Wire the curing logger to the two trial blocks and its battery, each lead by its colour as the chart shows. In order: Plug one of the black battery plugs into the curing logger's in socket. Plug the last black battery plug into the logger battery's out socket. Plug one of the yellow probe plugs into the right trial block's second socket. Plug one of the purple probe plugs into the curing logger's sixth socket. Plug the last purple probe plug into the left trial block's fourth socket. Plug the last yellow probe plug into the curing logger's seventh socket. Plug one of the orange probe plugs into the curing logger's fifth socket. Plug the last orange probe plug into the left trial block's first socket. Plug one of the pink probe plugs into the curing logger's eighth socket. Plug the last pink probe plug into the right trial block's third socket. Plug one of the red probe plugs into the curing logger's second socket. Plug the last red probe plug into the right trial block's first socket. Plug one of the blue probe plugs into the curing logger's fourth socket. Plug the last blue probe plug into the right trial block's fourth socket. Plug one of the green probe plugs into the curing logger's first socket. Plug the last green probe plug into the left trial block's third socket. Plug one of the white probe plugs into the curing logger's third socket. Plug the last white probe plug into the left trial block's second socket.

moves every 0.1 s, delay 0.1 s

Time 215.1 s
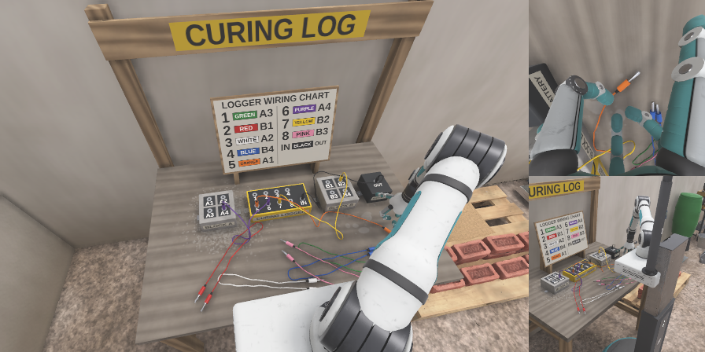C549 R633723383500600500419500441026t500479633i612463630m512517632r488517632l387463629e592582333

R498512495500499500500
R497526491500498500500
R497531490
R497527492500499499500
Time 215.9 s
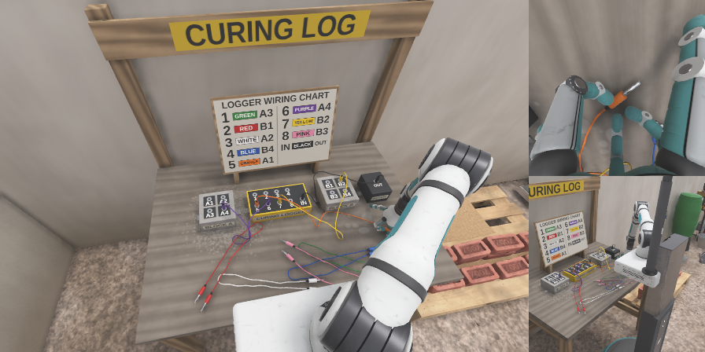C549 R632740379500600500420500439026t500479633i612463630m512517632r488517632l387463629e595592335

R500504499
R500502499
hold
hold
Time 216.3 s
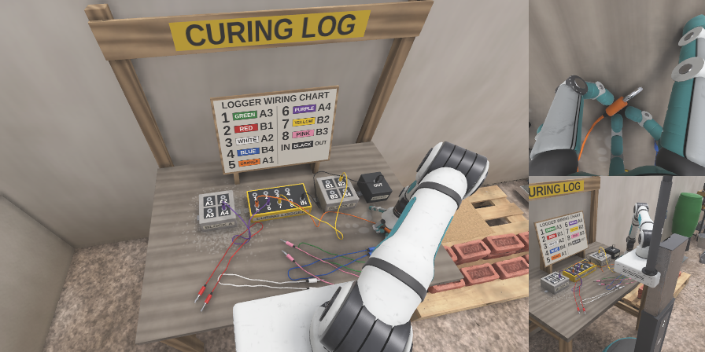C549 R632743379500600500420500439026t500479632i612463630m512517632r488517632l387463629e596595336

Rt500503500m498497500r502497500
Rt500505500m497496500r503496500
hold
Rt500505500m497496500r503496500
Rt500505500m497496500r503496500
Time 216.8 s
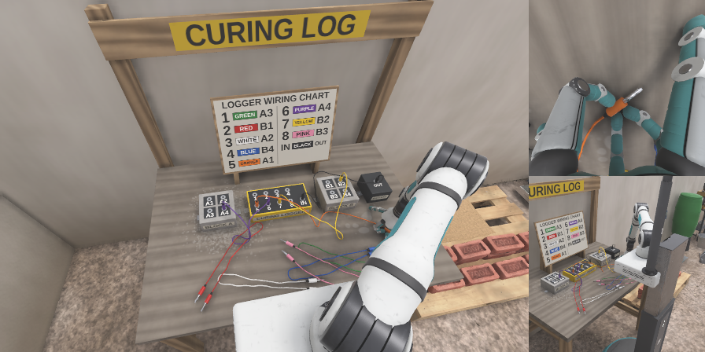C549 R632743379500600500420500439019t500482632i612463630m510514632r490514632l387463629e596595336

Rt500499500m497496500r499500500
R499500499t500501499m500499499r500499499
Rt500504497i498501502m499498497r502497497l502501502
Rt500507495i494502505m498497496r504495496l506502505
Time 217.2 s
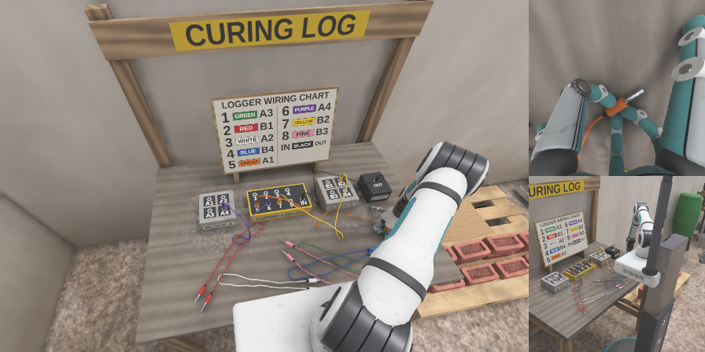C549 R632743379500600500420500439014t500484633i612463630m508511633r491512632l387463629e596595336

Rt500507495m497496496r504495496
R499499499t500506496i494502505r503495497l506502505
Ri494502505l506502505
Ri494502505l506502505
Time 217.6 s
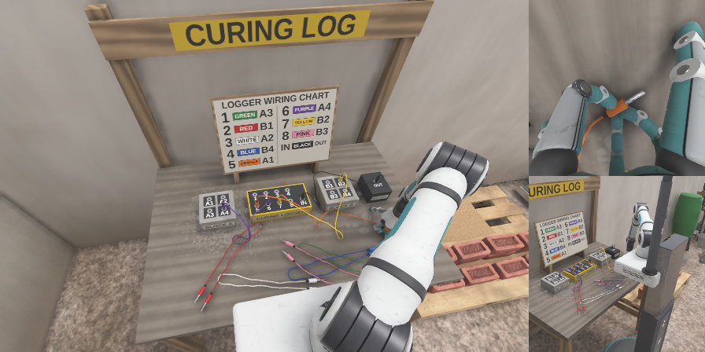C549 R632743379500600500420500439012t500486632i607465634m507511631r492512632l392465633e596595336

Ri494502505l506502505
hold
R499493499i494502505l506502505
R499481498500500501500
R499466499500502501500l506502504
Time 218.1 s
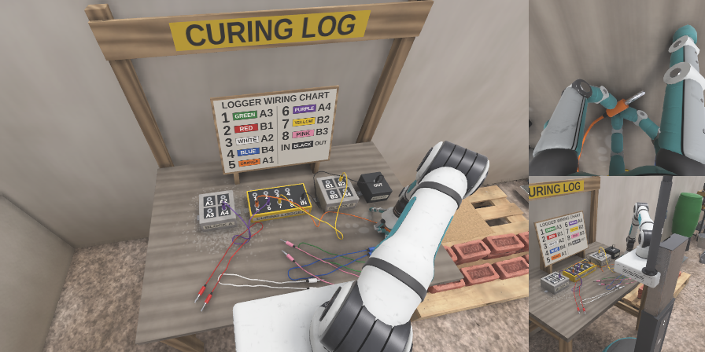C549 R632742379501600500420500439012t500486632i605466636m507511631r492512632l394465635e595594336

R500453499500507500500
R493447498500513500500
R481447496500518500500m498495498l504501502
R466458493500521500500l505502503
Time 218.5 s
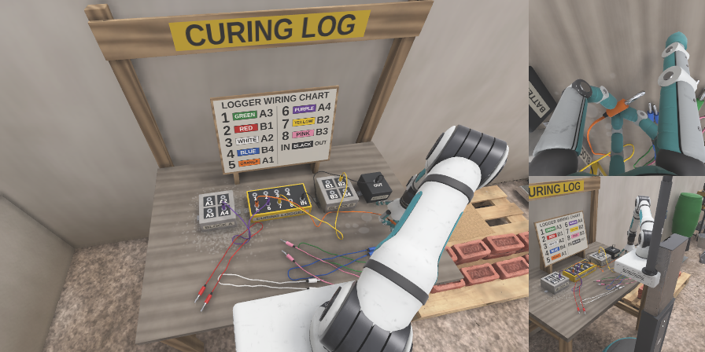C549 R631724379500600500415500448012t500486632i599468640m507511631r492512632l402468641e592579331

R451476491500523500500
R441490489500526501500r502495496l504502502
R438496488500528501500
R439498488499530500500
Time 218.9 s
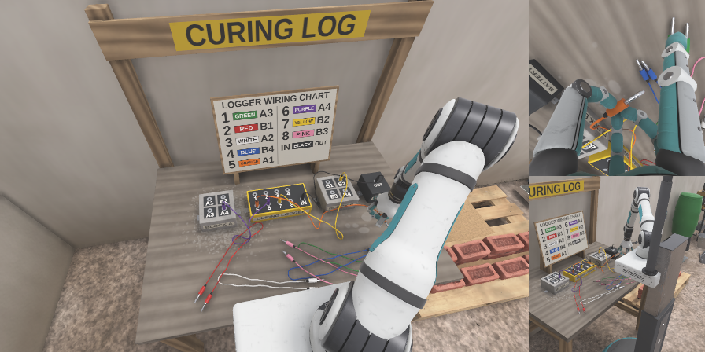C549 R611712376500600501402500481012t500486632i599468641m507511632r492512632l407470643e580564329

R439499488498531500500r502495497l503501501
R440499488497532499500
R442499489496532499500
R444499489496531498500
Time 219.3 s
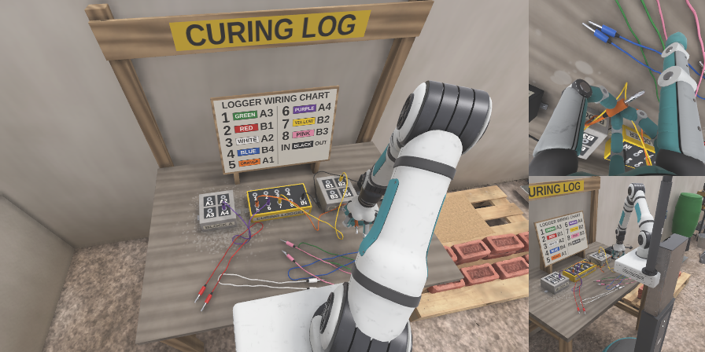C549 R585711371501600498404502527012t500486632i599468641m507511632r492511632l410471645e566557330

R447499489496531497500
R448499490496532497500
R447499491496532497500
R445499490496533496500
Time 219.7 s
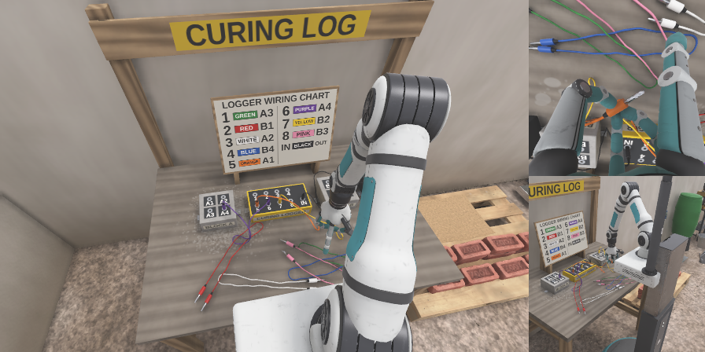C549 R561711367504599491426509567012t500486632i599468641m507511632r492511632l411471645e552555332

R444499489495534494500
R443499489495535493500
R442499490495535492500
R442499490495535492500
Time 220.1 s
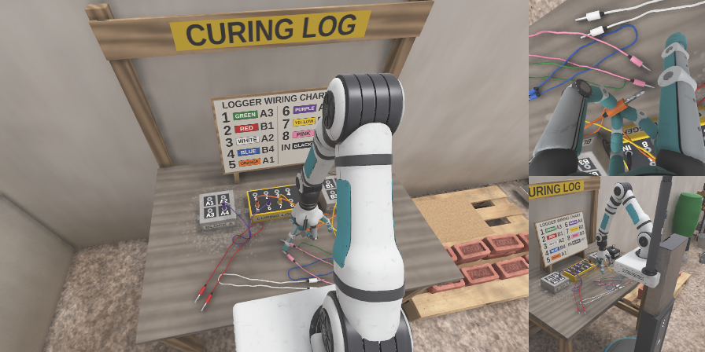C549 R537711362506598482469519593012t500486632i599468641m507511632r492511632l411471645e536556333

R441499490495534491500
R441499489495534490500
R440499489496533489500m499495496
R440499489496532488500
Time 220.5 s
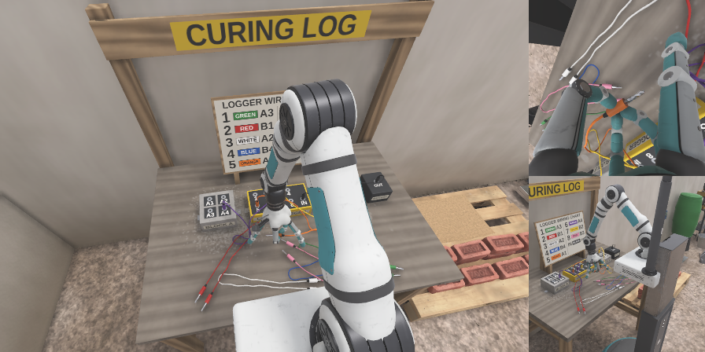C549 R511711358509595471522527594012t500486632i599468641m507511632r492511632l411471645e520559333

R439499490496531488500
R439499490496530488500
R439499490496528488500
R440499489497526487500
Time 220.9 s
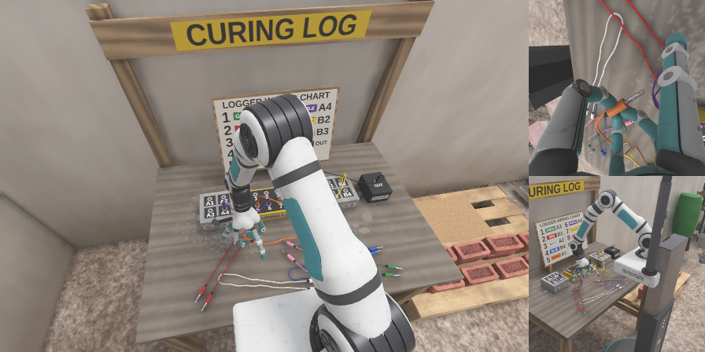C549 R485710353512591461566522572012t500486632i599468641m508510631r492512632l411471645e505566332

R440500490497524488500
R440500492498522489500
R448503503498518490500
R458506516498515492500
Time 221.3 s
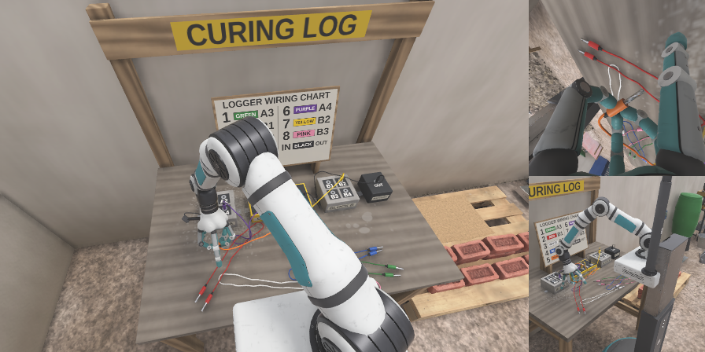C549 R458710349514587453590509543012t500486632i599468641m508510631r492512632l411471645e491576330

R473510528499511494500m498496497r501494496
R486512535500507496500
R494514532500504499500
R497515524
